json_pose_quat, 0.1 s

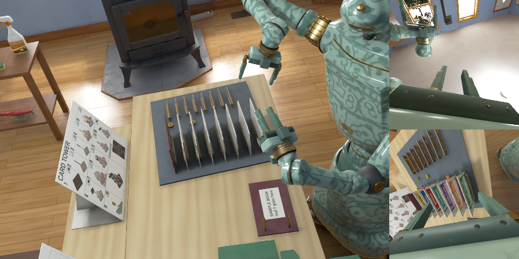R 393 -248 254, 33 -18 -93, -81 45 -38, 110. L 536 21 348, -12 -89 45, 94 4 33, 36. Base. Camera 1082 893 1257, -25 -70 -67, -87 46 -16
{"right": {"position": [0.393, -0.248, 0.254], "rotation": [0.099, -0.496, 0.847, -0.165], "gripper": 0.110}, "left": {"position": [0.536, 0.021, 0.348], "rotation": [0.672, 0.453, 0.265, -0.522], "gripper": 0.036}, "base": [0.000, 0.000, 0.000]}

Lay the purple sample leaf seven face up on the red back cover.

{"right": {"position": [0.393, -0.247, 0.255], "rotation": [0.100, -0.496, 0.846, -0.165]}, "left": {"position": [0.535, 0.021, 0.348], "rotation": [0.672, 0.453, 0.264, -0.522]}, "base": [0.013, 0.003, 0.091]}
